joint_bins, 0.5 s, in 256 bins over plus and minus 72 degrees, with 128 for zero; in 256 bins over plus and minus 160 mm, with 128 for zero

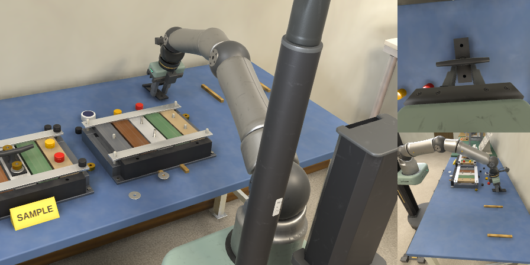R joints 21 70 16 41 -12 52 -13, 807 -189 803, 33 0 -94, 2 -100 0, 34. Torso joints 452. Base. Camera -492 622 1592, 68 -52 -52, -55 -83 11

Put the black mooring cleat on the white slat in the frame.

132 101 131 168 125 116 137 48 128 128 128 128
